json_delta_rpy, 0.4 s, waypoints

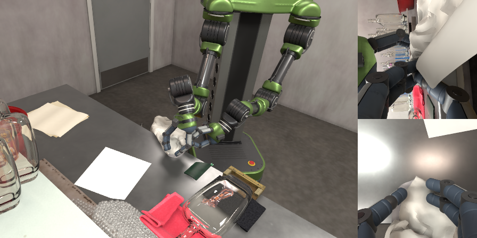R 614 -465 781, 26 -37 -89, -62 -77 13, 26, tips 0 -23 146, 12 20 147, -12 19 147. L 584 -396 792, 36 -93 -8, 10 12 -99, 0, tips 0 1 145, 12 -5 148, -12 -6 148. Camera 1350 -570 1403, -83 13 -55, 11 99 7

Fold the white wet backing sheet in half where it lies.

{"right": {"position": {"x": -3.6, "y": 3.1, "z": -6.3}, "rotation": {"roll": -0.1, "pitch": 0.9, "yaw": 0.8}, "grip": 0.23, "thumb": {"thumb_x": 0.0, "thumb_y": -3.0, "thumb_z": 1.0}, "index": {"index_x": 0.0, "index_y": -0.1, "index_z": 0.1}, "middle": {"middle_x": 0.0, "middle_y": 0.0, "middle_z": 0.5}}, "left": {"position": {"x": 4.9, "y": 0.6, "z": -2.8}, "rotation": {"roll": -2.4, "pitch": 0.7, "yaw": 0.0}, "thumb": {"thumb_x": 0.0, "thumb_y": -15.4, "thumb_z": -8.3}, "index": {"index_x": 0.0, "index_y": 16.0, "index_z": -8.1}, "middle": {"middle_x": 0.0, "middle_y": 16.6, "middle_z": -8.0}}}
